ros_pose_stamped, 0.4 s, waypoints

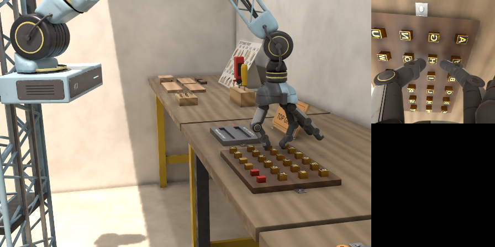R 760 -52 42, -1 0 -100, 96 28 -1, 27, tips 0 -26 176, 30 125 157, 0 24 178, -30 125 157. Camera 630 -1322 402, -10 97 -23, 99 9 -3
pose: {position: {x: 0.7601, y: -0.0525, z: 0.0425}, orientation: {x: -0.600, y: -0.800, z: 0.002, w: 0.004}}
gripper: {position: 0.0265}
thumb: {thumb_x: 0.0000, thumb_y: -0.0263, thumb_z: 0.1757}
index: {index_x: 0.0303, index_y: 0.1249, index_z: 0.1566}
middle: {middle_x: 0.0000, middle_y: 0.0235, middle_z: 0.1780}
ring: {ring_x: -0.0303, ring_y: 0.1249, ring_z: 0.1566}

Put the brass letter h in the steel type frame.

pose: {position: {x: 0.7594, y: -0.0529, z: 0.0242}, orientation: {x: -0.600, y: -0.800, z: 0.002, w: 0.003}}
gripper: {position: 0.0217}
thumb: {thumb_x: 0.0000, thumb_y: -0.0223, thumb_z: 0.1757}
index: {index_x: 0.0303, index_y: 0.1250, index_z: 0.1565}
middle: {middle_x: 0.0000, middle_y: 0.0195, middle_z: 0.1780}
ring: {ring_x: -0.0303, ring_y: 0.1249, ring_z: 0.1565}
